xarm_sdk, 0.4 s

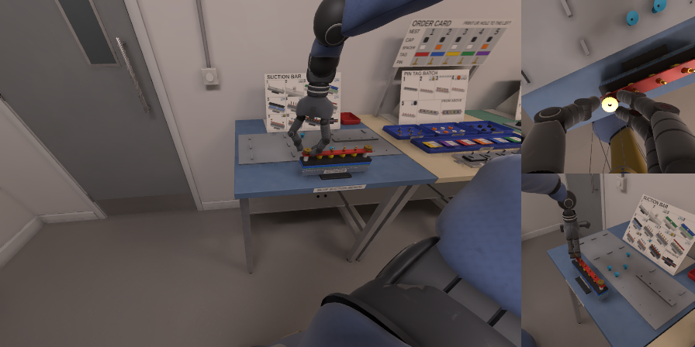R 535 -449 108, 0 0 -100, -75 -66 0, 26, tips 0 -25 176, 15 23 178, -15 23 178. Base. Camera 129 -47 429, 69 -36 -63, -47 -88 0
arm.set_servo_cartesian([534.9, -448.8, 108.0, 179.9, 0.1, -49.0])
arm.set_gripper_position(143)
arm.move_thumb(0.0, -24.8, 176.2)
arm.move_index(15.2, 23.4, 177.6)
arm.move_middle(-15.2, 23.4, 177.7)
base.move(0.0, 0.0, 0.0)

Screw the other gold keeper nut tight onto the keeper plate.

arm.set_servo_cartesian([532.3, -447.4, 107.9, 179.8, 0.2, -4.6])
arm.set_gripper_position(141)
arm.move_thumb(0.0, -24.9, 176.2)
arm.move_index(15.2, 22.7, 177.4)
arm.move_middle(-15.2, 23.0, 177.6)
